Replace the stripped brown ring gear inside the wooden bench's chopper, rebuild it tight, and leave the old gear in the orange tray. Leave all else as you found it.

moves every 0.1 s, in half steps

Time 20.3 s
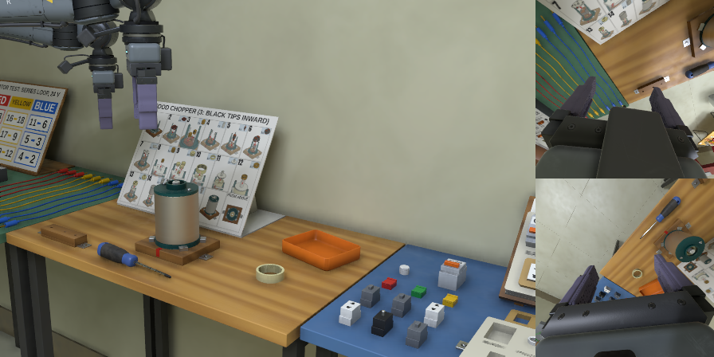C515 R447547500500600500472500596094e357501500 L400570613500600500528500404094e310505617

hold
B501497502
B505489507
B510479514
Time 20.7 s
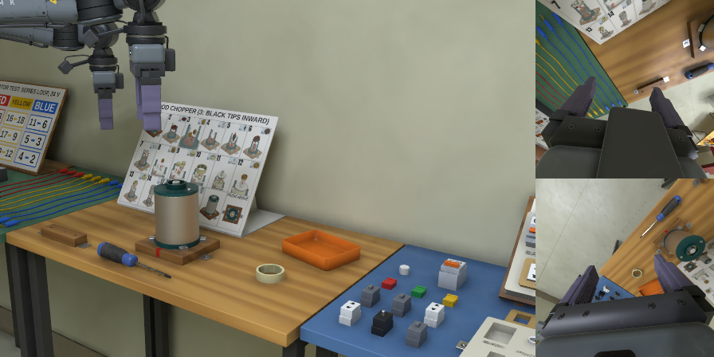C515 R450548500500600500470500596094e359501499 L401570612500600500529500404094e311505616

B514468520
B518459526
B522452530
B525447534
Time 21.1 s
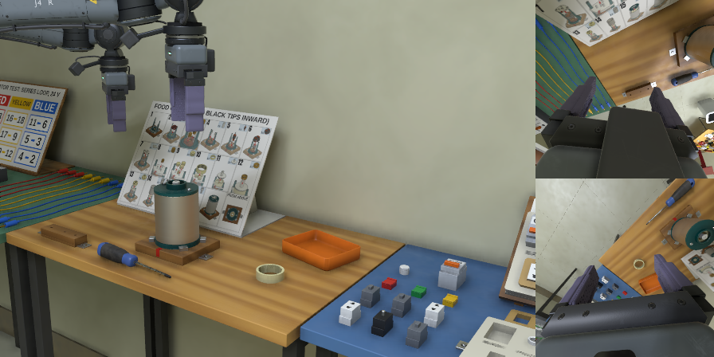C515 R468548497500600500463500593094e375501489 L410570605500600500537500407094e319505602

B526444536
B527443538
B527443537
B525445535
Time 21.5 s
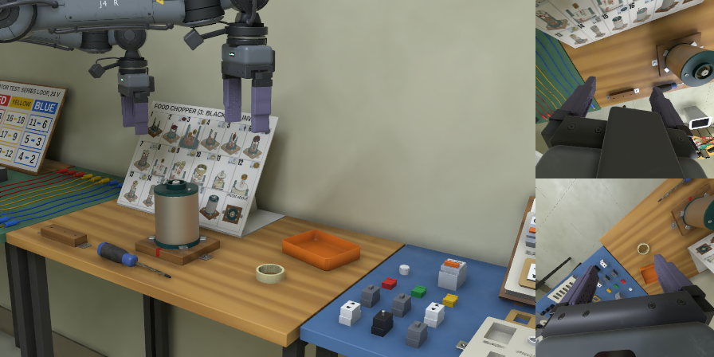C515 R493547496500600500452500588094e402501478 L423570597500600500548500412094e332505584

B523450532
B520457529
B517465524
B512473518
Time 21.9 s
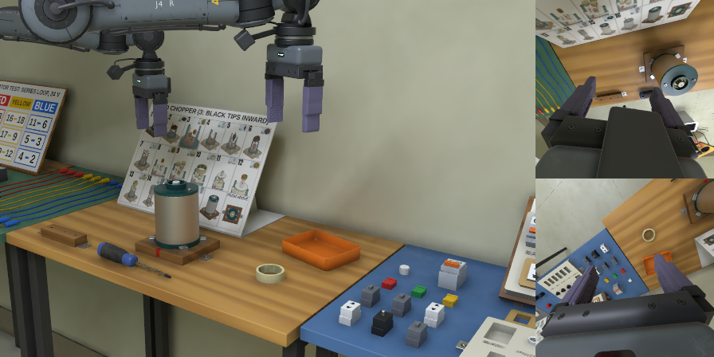C515 R511547498500600500445500584094e423501471 L433570592500600500555500416094e344505570

B507483511
hold
hold
hold
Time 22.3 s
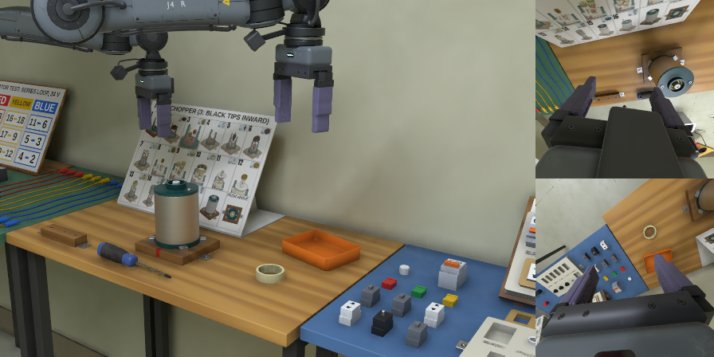C515 R513548498500600500444500583094e427501470 L434570591500600500556500417094e347505568

hold
hold
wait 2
R503498502499498497500
R507492507499492494500
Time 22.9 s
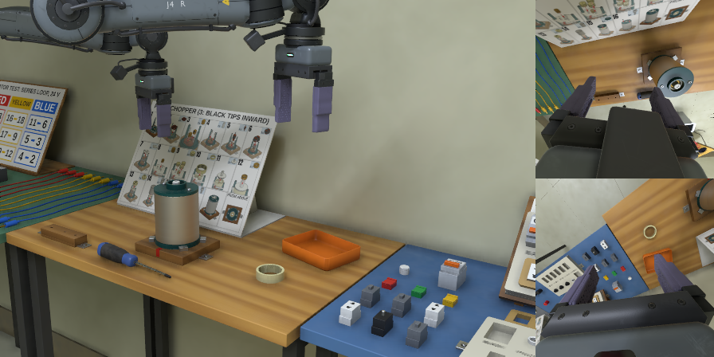C515 R513547498501600500443501582094e427501470 L434570591500600500556500417094e347505568

R514482516496484491500
R522472526495476485500
R526464538494468480500
R526456548492460476500
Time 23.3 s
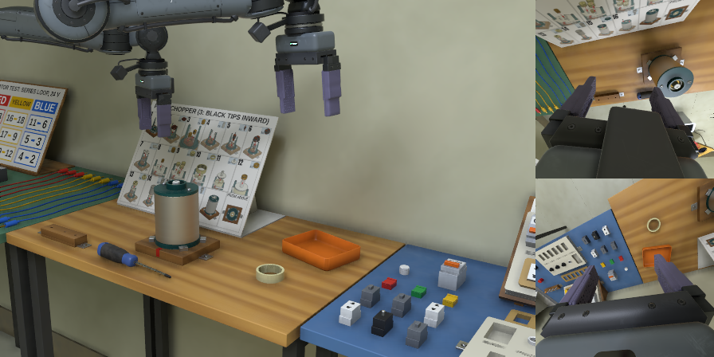C515 R518542504512599497430511571094e429500468 L434570591500600500556500417094e347505568

R525450561491452470500
R516448575489444469500
R500448585487438468500
R485450595485430467500
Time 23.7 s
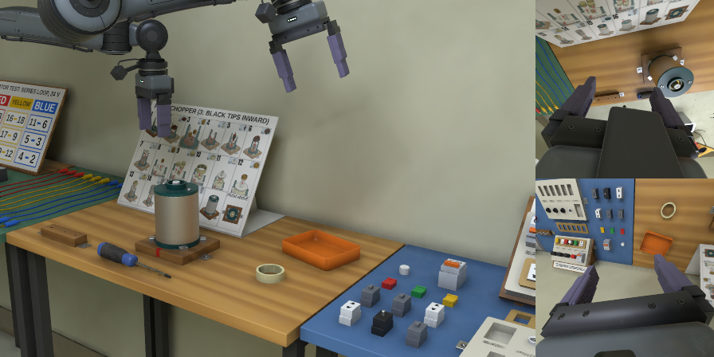C515 R521530520536593499413534535094e434499464 L434570591500600500556500417094e347505568

R461460601484422469500e525488476
R438472605482416472500e528488475
R411490598480412475500e524488470
R383510587478408479500e523488467
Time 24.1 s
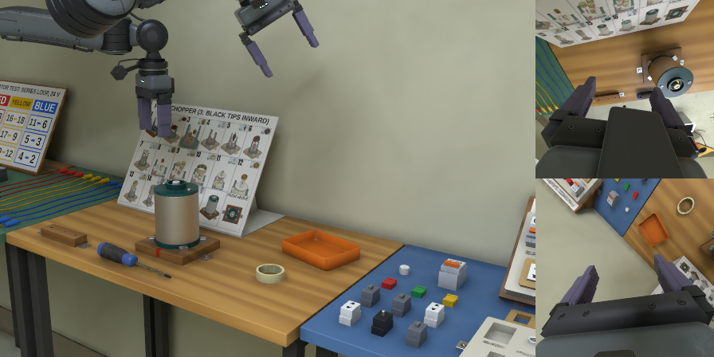C515 R507524543553584515421555473094e440496458 L434570591500600500556500417094e347504568

R363528567476410485500e522486469
R356542551480418494500e524482477
R365552540488432504500e534476488
R387554532494452513500e542472501
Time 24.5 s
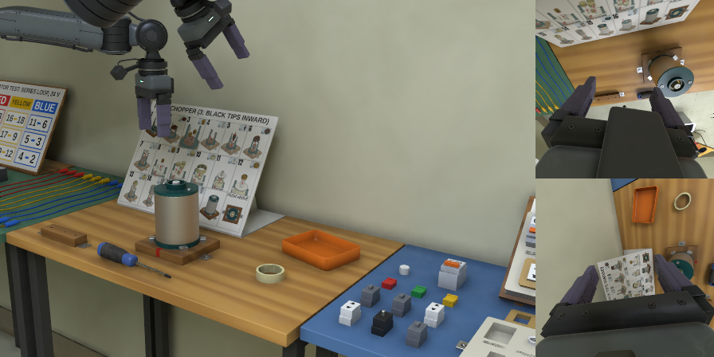C515 R477532555543584533457551426094e447491452 L434570591500600500556500417094e347504568

R411556521497472519500e545468512
R427558506497484524500e548462514
R440560486493490526500e548458514
R452560467488496526500e546458510
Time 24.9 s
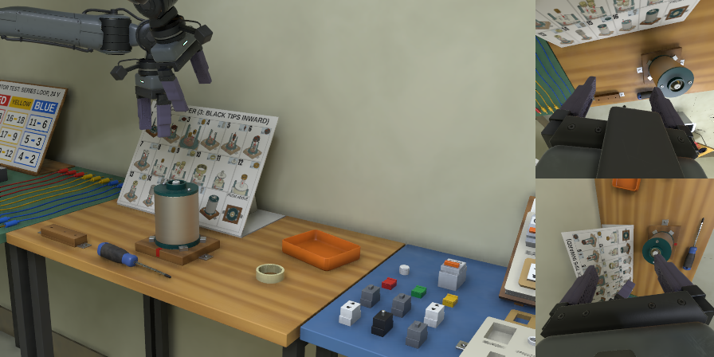C515 R460545556524591535462542418094e457483455 L434570591500600500556500417094e347505568

R463560450485500524500e541458510
R476556437480504520500e538458508
R488550430478508519500e532460506
R494544427478510517500e529464502
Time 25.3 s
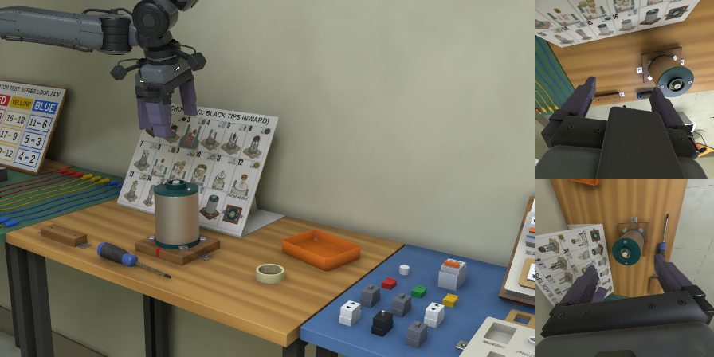C515 R453558542509597522455524414094e465474456 L434570591500600500556500417094e347504568

R500536426480510513500e525468502
R504528431481510511500e522470500
R508522439483510508500e516474501
R508516450484508506500e513480501
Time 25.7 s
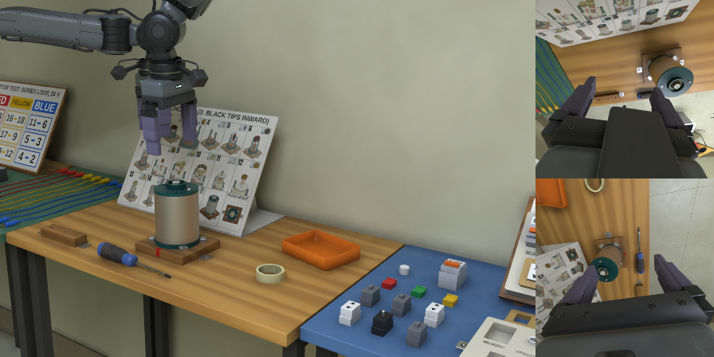C515 R454565527502600507446507416094e470467456 L434570591500600500556500417094e347505568

R506512461488506504500e509484501
R506506473492506502500e507488500
R502504485
R500502496
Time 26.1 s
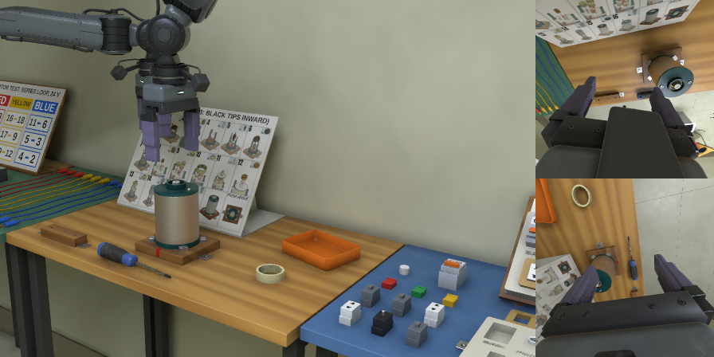C515 R455566521500600500443500418094e471465456 L434570591500600500556500417094e347505568

hold
hold
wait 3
L506498502501502498500
L518492502505508496500
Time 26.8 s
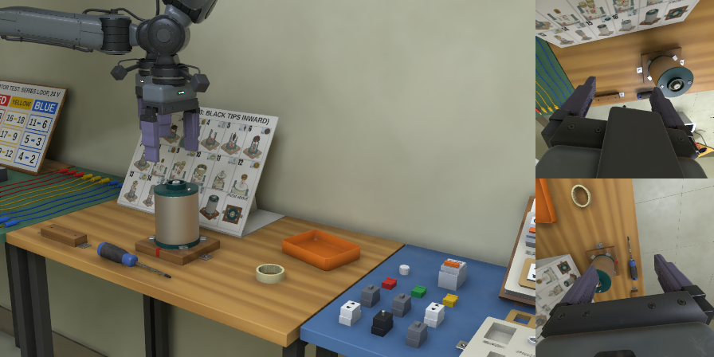C515 R455566521500600500443500418094e471465456 L434570591500600500555500417094e347505568

L532482502508516491500
L546476499512522489500
L558470494515530484500
L569462492519536481500
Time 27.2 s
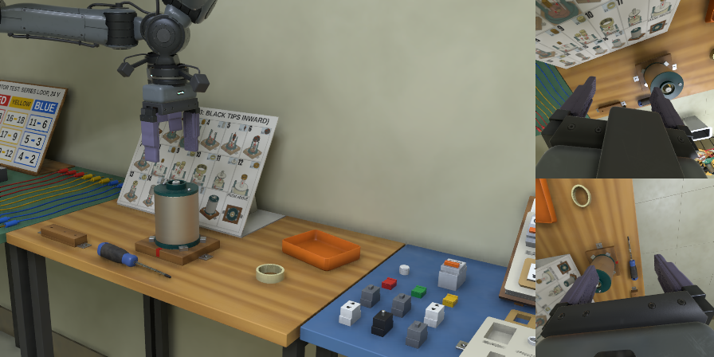C515 R455566521500600500443500418094e471465456 L444564591510599508541504409094e349504572

L575458484522542481500
L580454475523550479500
L576456466524556477500e519484548
L568460456526560478500e519480555
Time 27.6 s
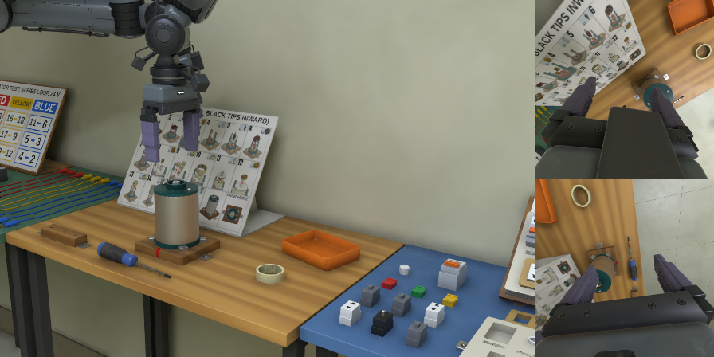C515 R455566521500600500443500418094e471465456 L461555585531593518506517402094e354501581

L558466447526564481500e519476555
L544478438527568484500e521474556
L525492438526570488500e519470560
L503508440526572493500e516468560
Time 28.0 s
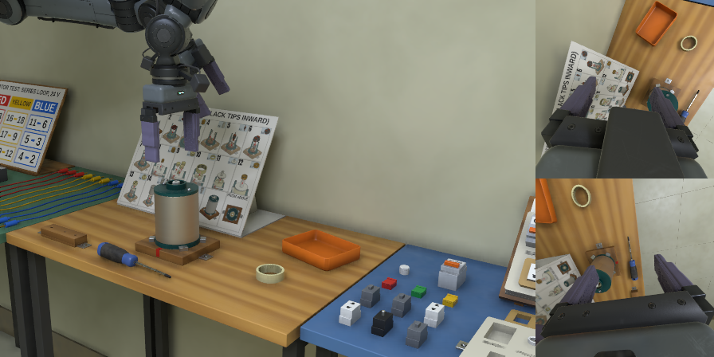C515 R455566521500600500443500418094e471465456 L471550573551585516461539416094e359495594

L482526446526572500500e513464561
L459544457525570506500e512460560
L439556473522568510500e507458559
L419566493521564516500e506456558
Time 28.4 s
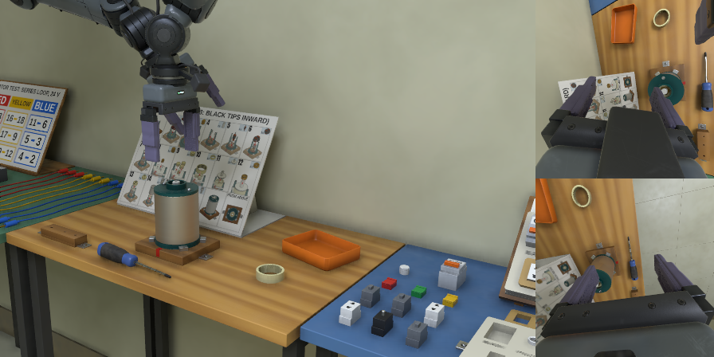C515 R455566521500600500443500418094e471465456 L463558563554584504425550457094e362486607

L402574513519560522500e503456554
L391574533516554527500e500454552
L384568547515546529500e498454548
L380560558512540529500e495456544
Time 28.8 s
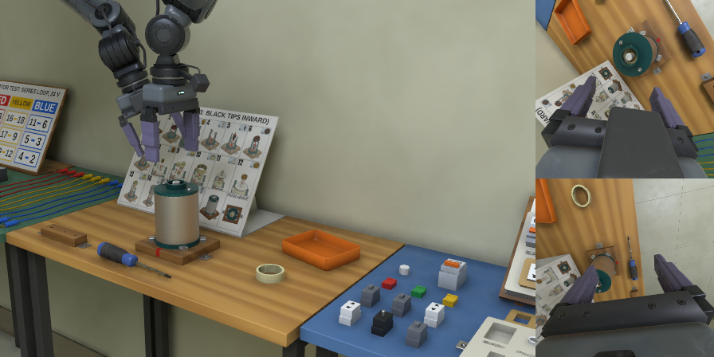C515 R455566521500600500443500418094e471465456 L440574569537593497407537498094e362476619

L378552565511536531500e496458540
L385542569509530530500e495462535
L393532567508522529500e493466529
L404524562506518528500e495470523
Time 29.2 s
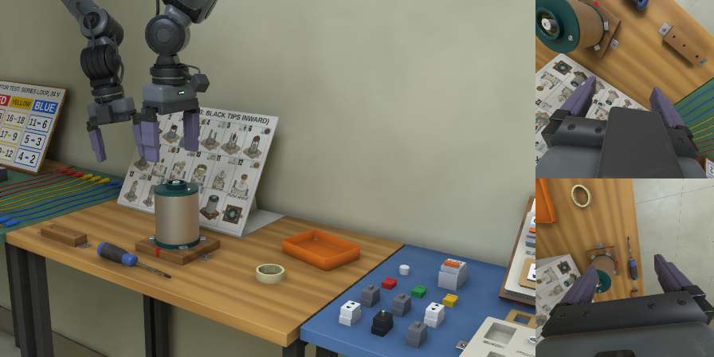C515 R455566521500600500443500418094e471465456 L414584584515599498404516522094e360467627

L418516554505514522500e495474518
L434510543504510517500e495480516
L451506533501506513500e495486511
L469502518501504510500
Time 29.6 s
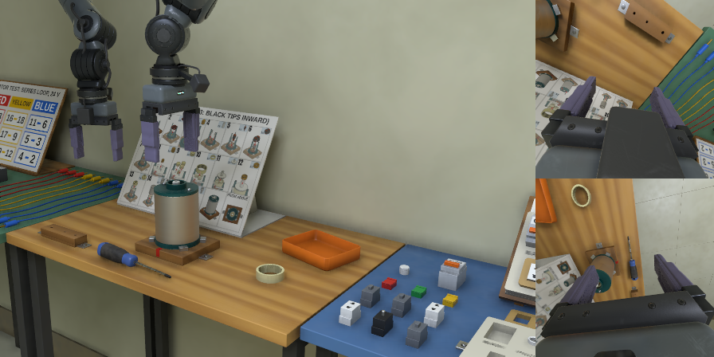C515 R455567521500600500443500418094e471465456 L399586594502600500405502531094e359463631

L488500507
hold
hold
hold
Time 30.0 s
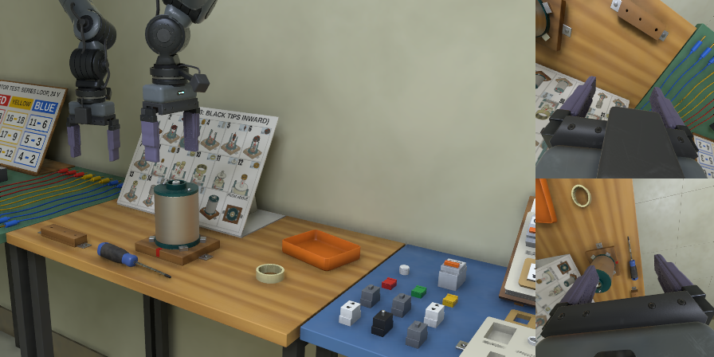C515 R455566521500600500443500418094e471465456 L397586595500600500405500531094e359462631

R486486507500500500462
R470470517
R457456527
R446448532499500502500e509486546
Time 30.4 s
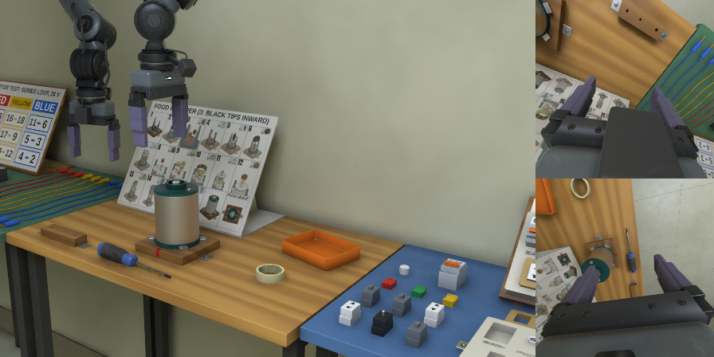C515 R447559525500600500443501418086e471465459 L397586595500600500405500531094e359463631

R440444535e517466566
R440442535e520448579
R440442535e516440586
R444444533e511434587
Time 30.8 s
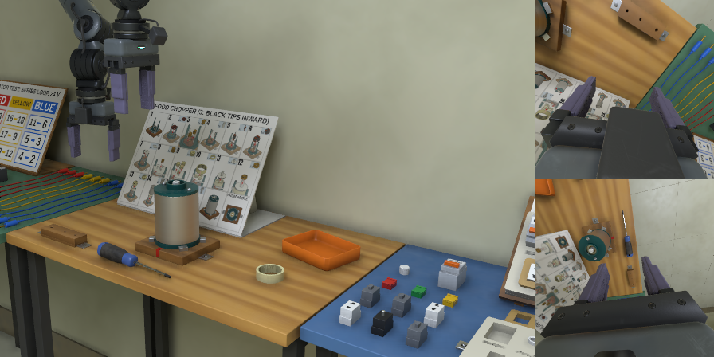C515 R434546533500600500443500418056e475455475 L397586595500600500405500531094e359463631

R455456526e504442571
R468468517499502502500e500454552 L500500500
R482484510
hold
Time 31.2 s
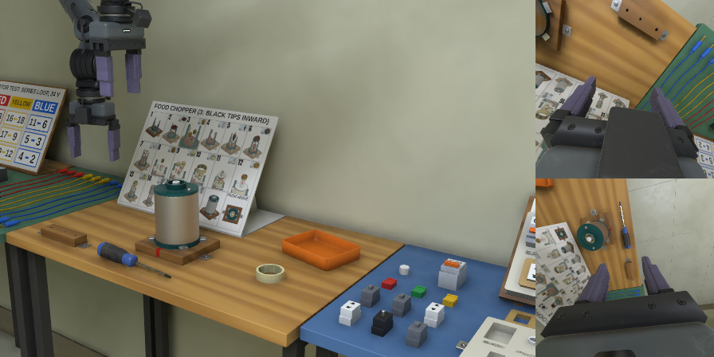C515 R428540536500600500442500419056e476445487 L397586595500600500405500531094e359463631

hold
hold
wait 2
R500504500
R500508500e500508500 Le500502504
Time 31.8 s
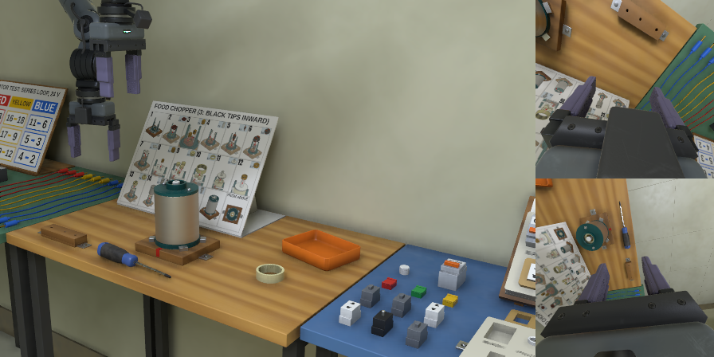C515 R428541536500600500442499418056e476445487 L397586595500600500405500531094e359463631

R500510500e500514500
R500512500e500514500 Le497506508
R500516500e500514500 L502498501e496506507
R500520500e499518502 Le495508508
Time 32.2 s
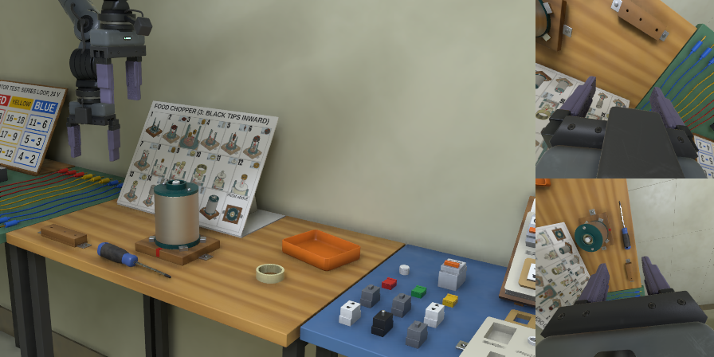C515 R428544536500600500442499418056e476448487 L397586595500600500405500531094e358464632

R500524500e500522500 Le496508510
R500526500e500526500 Le495510511
R500526500e500528500 L500498500e495512511
R500528500e500530500 Le495512511
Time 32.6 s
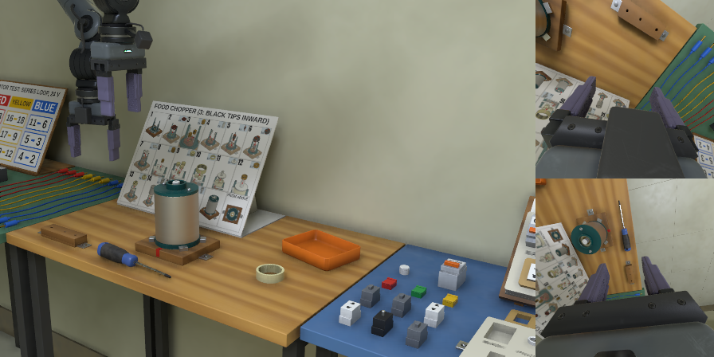C515 R428550536500600500442499418056e476454487 L397586595500600500405500531094e357466634

R500532500e500532500 Le495514511
R500536500e500536500 Le495516511
R500536500e500538500 Le494518510
R500538500e500538500 Le494516510
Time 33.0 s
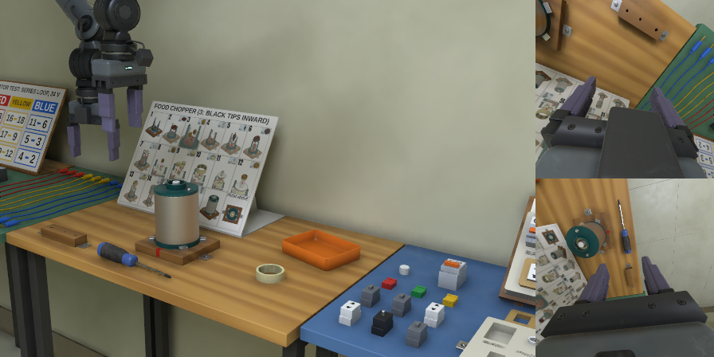C515 R428558536500600500442499418056e476462487 L397586595500600500405500531094e356470637

R500540500e500538500 Le495516511
R500542500e500540500 Le494518510
R500542500e500540500 Le494518510
R500544500e500542500 Le495518508
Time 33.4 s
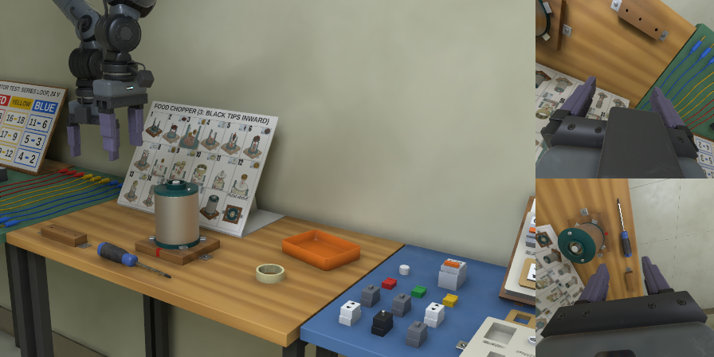C515 R428568536500600500442499418056e476471487 L397586595500600500405500531094e355474639

R500544500e500544500 Le496518510
R500544500e500544500 Le495518508
R500544500e500542500 Le495518508
R500540500e500540500 Le496518507
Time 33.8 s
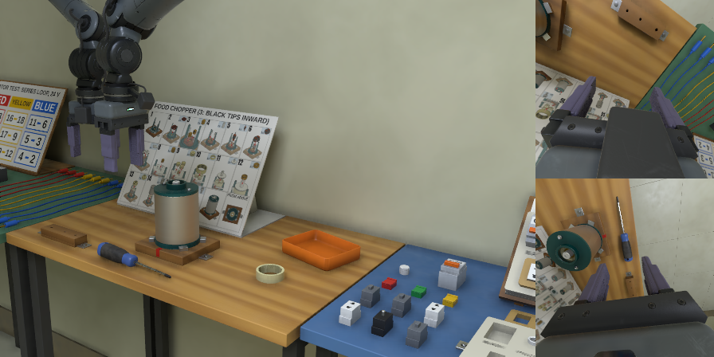C515 R428578536500600500442499418056e475480487 L397586595500600500405500531094e354478641

R500538500e500538500 Le496518507
R500538500e500538500 Le496518507
R500538500e500538500 Le496518507
R500536500e500538500 Le497518505
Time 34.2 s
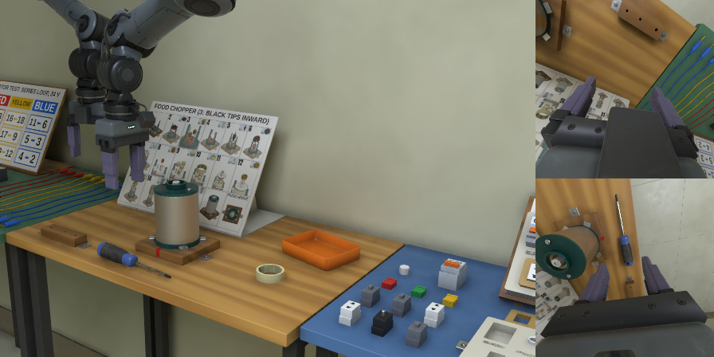C515 R428586536500600500442499418056e475489487 L397586595500600500405500531094e352482642

R500536500e500538500 Le497516505
R500536500e500536500 Le497516505
R500536500e499536502 Le497516505
R500536500e502536501 Le497518505
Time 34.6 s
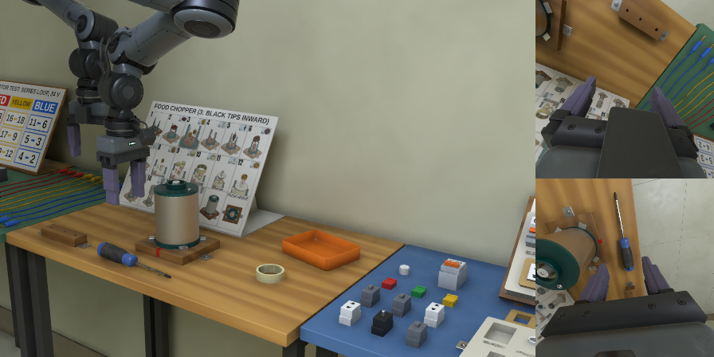C515 R428594536500600500442499418056e475497487 L397586595500600500405500531094e352486643

R500536500e502538501 Le497518505
R500536500e502540501 Le495520504
R500536500e502538501 L500500500e495520504
R500532500e500536500 Le496516502
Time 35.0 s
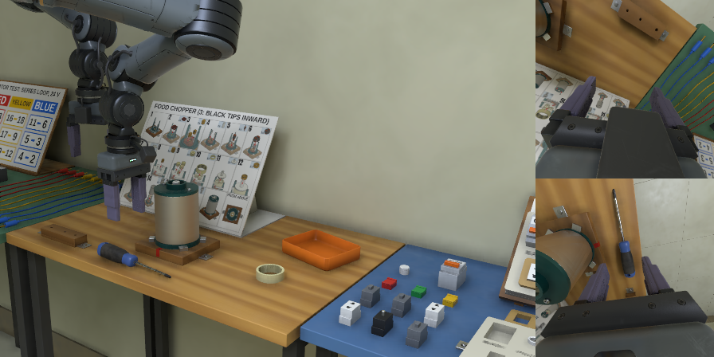C515 R429602536500600500442500418056e476506487 L397586595500600500405500531094e351490644

R500530500e500532500 Le497514501
R500528500e500528500 Le499512502
R500526500e500526500 L500502500e497512501
R500524500e500522500 L500502500e497512501
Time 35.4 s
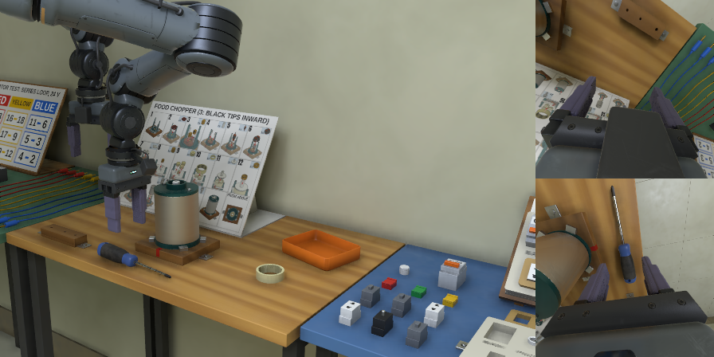C515 R428608536500600500442499418056e476512487 L397586595500600500405500531094e350493645

R500522500e500520500 Le499510502
R500518500e500518500 Le499508502
R500514500e500514500
R500510500e500512500
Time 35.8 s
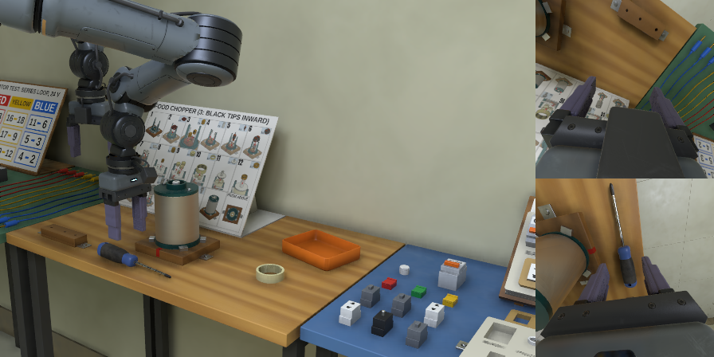C515 R428612536500600500442499418056e476516487 L397586595500600500405500531094e350495645

R500508500 L500502500
R500506500
hold
hold
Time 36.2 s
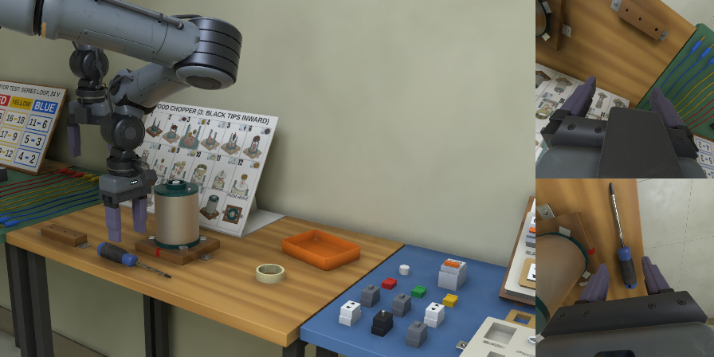C515 R428613536500600500442499418056e476517487 L397586595500600500405500531094e350495645

R500522500
R500544500501498498500
R498556499
R499556497
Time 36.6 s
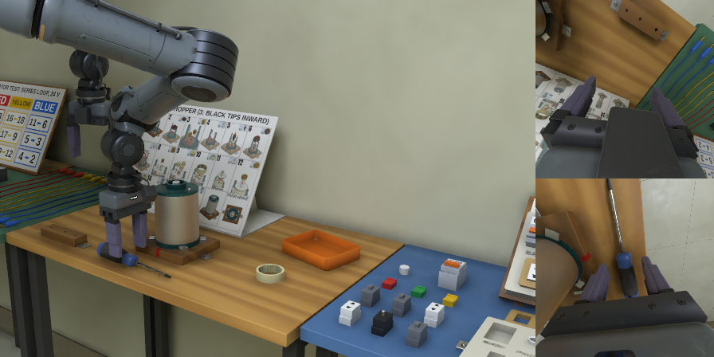C515 R428622536500600500443500418056e474522487 L397586595500600500405500531094e350495645

R500546500
R502532501
R500516500
hold
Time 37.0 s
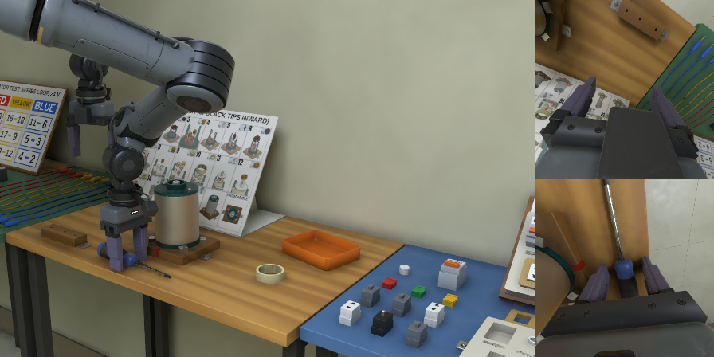C515 R428628536500600500443500418056e472526487 L397586595500600500405500531094e350495645

hold
R500500500500500500460
R500500500500500500460
R500500500500500500460
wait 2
R500500500500500500460
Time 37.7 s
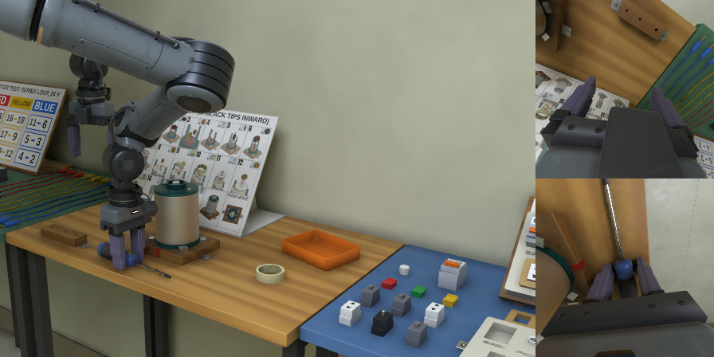C515 R428628536500600500443500418034e472526487 L397586595500600500405500531094e350495645

R500500500500500500467
hold
hold
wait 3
R500476500 L513492480500500500462e528486494
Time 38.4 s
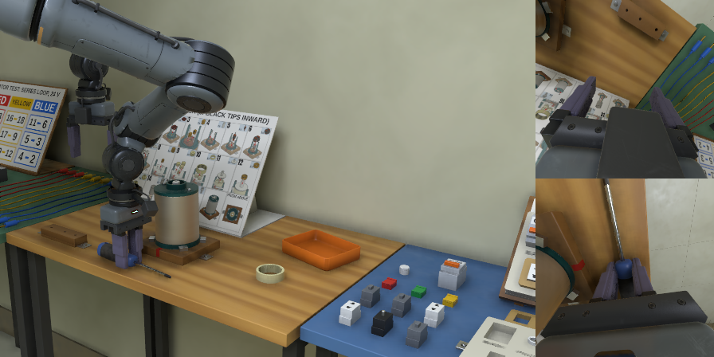C515 R428628536500600500443500418027e472526487 L397586595500600500405500531094e350495645

R500448500502500504500 L527484458e557466484
R506426502511502516500 L542476441e584446468
R507418500521502530500 L550472430e598434454
R507428497528502542500 L552470422e595448447
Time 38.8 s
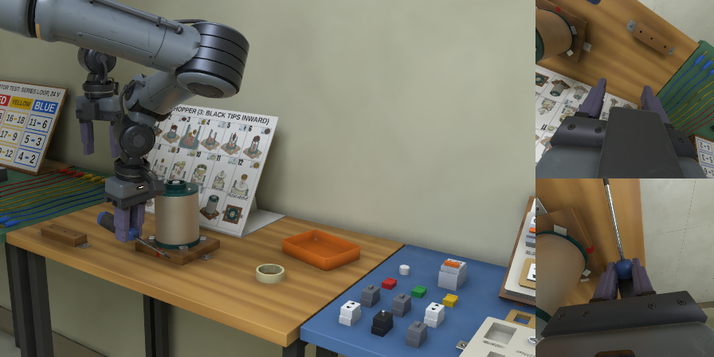C515 R429611536485598511442500419027e478519475 L407581581500600500405500531056e367485638

R506444502534502550500 L551470421e585466445
R505454503538502553500 L550472422e578458438
R508458503539504551500 L550470425e571458434
R510462504539504551500 L550470425e563474436
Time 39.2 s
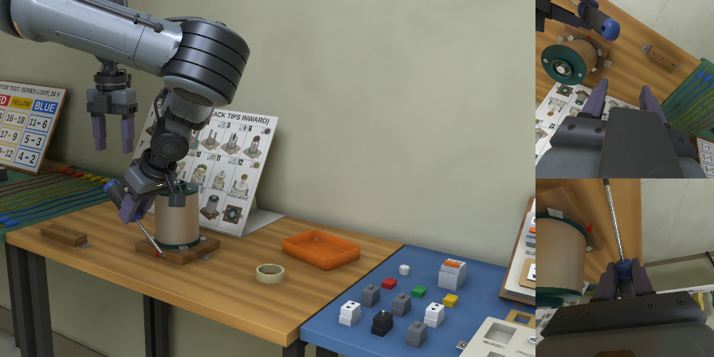C515 R430601537450579537440500420027e479517446 L418574564500600500405500531056e385476624

R511464502540504552500 L551470424e558484435
R512464500540504552500 L551470424e554480430
R514464500540504549500 L551470424e547462423
R514466500540504549500 L551470424e541464422
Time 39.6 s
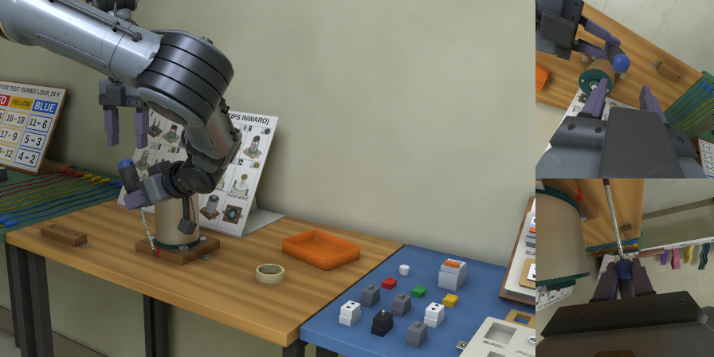C515 R433593537428540557438500422027e474521433 L430567547500600500405500531056e397470608

R514466497538504548500 L549472427e536478426
R512472496532502539500 L539476439
R511478498524502529500 L528482456
R504490500514502516500 L516492479
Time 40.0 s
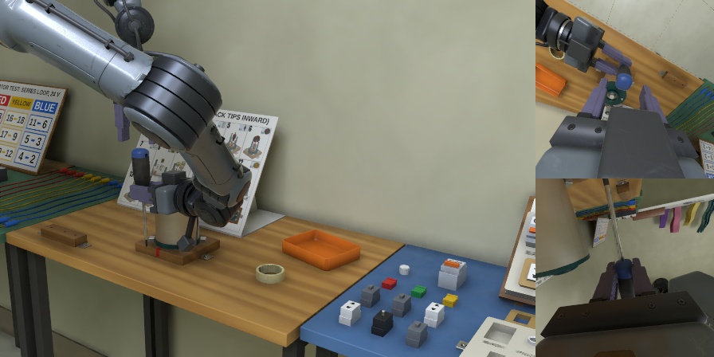C515 R436587536423507563436500423027e470528431 L437563534500600500405500531056e403466595

R500498500 L506498494
L500500500
hold
R500500500
hold
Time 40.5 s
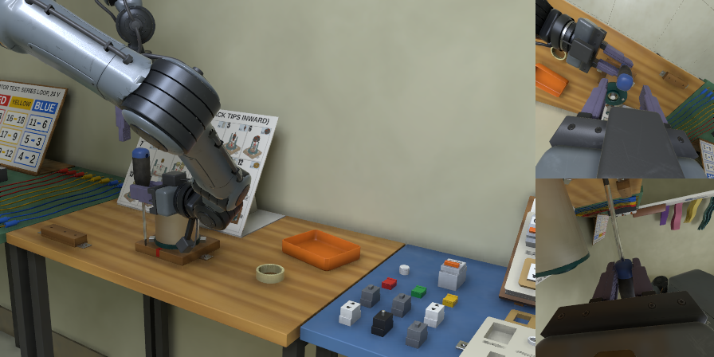C515 R435587536423506564436501423027e470529430 L437563534500600500405500531056e403466594

L502514501
L501540503
L501562503
L500574500
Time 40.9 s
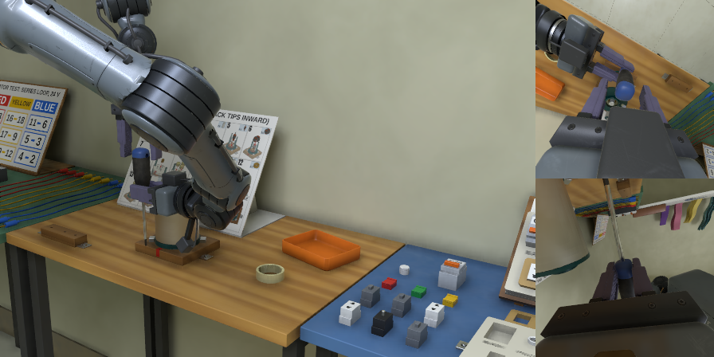C515 R435587536423506564436501423027e470529430 L438573535500600500405500531056e405471594

L500568500
L500552500
L501532503
hold
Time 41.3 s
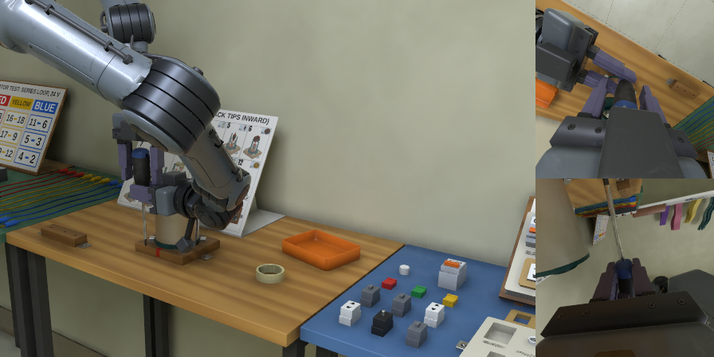C515 R435587536423506564436501423027e470529430 L438583535500600500405500531056e407479593

L500502500
L500500500501500498460
L500500500500500500460
L500500500500500500460
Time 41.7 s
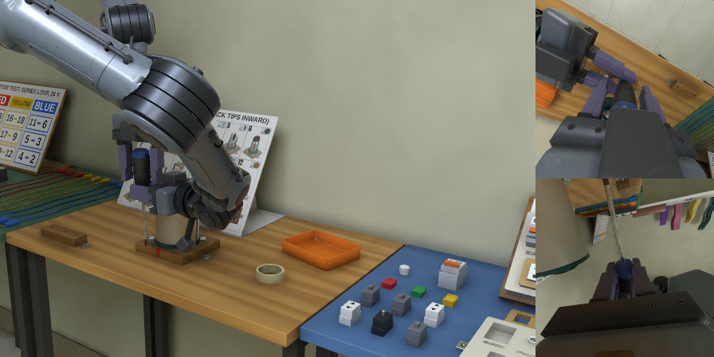C515 R435587536423506564436501423027e470529430 L438583535500600500405500531056e407479593

hold
hold
L500500500500500500460
hold
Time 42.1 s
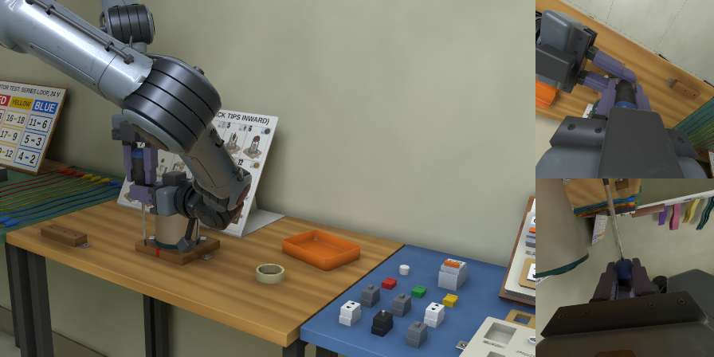C515 R435587536422506563437501422027e470529431 L438583535500600500405500532030e407479593

R502500501500502500500
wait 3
R500500500500504500500
hold
hold
